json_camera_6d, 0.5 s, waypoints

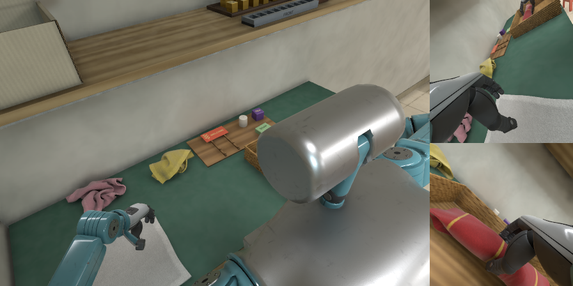R 338 6 1089, -18 47 86, -55 -77 31, 40, tips 15 10 124, 22 65 126, 4 65 125. L -206 260 775, 5 74 67, -20 66 -72, 60, tips 15 -9 125, 21 -84 125, 4 -84 125. Base. Camera 794, -6 -75 -66
{"right": {"position": [0.338, 0.006, 1.089], "rotation": [-0.815, 0.418, -0.401, -0.551, -0.775, 0.311], "gripper": 0.040, "thumb": [0.015, 0.010, 0.124], "index": [0.022, 0.065, 0.126], "middle": [0.004, 0.065, 0.125]}, "left": {"position": [-0.206, 0.260, 0.775], "rotation": [0.979, 0.094, -0.181, -0.197, 0.662, -0.723], "gripper": 0.060, "thumb": [0.015, -0.009, 0.125], "index": [0.021, -0.084, 0.125], "middle": [0.004, -0.084, 0.125]}, "base": [0.000, 0.000, 0.000]}

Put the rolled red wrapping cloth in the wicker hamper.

{"right": {"position": [0.369, 0.041, 1.062], "rotation": [-0.813, 0.421, -0.402, -0.582, -0.619, 0.527], "gripper": 0.026, "thumb": [0.016, 0.030, 0.122], "index": [0.021, 0.052, 0.122], "middle": [0.004, 0.058, 0.123]}, "left": {"position": [-0.206, 0.260, 0.774], "rotation": [0.979, 0.094, -0.181, -0.197, 0.662, -0.723], "gripper": 0.060, "thumb": [0.015, -0.009, 0.125], "index": [0.021, -0.085, 0.125], "middle": [0.004, -0.084, 0.125]}, "base": [0.000, 0.000, 0.000]}
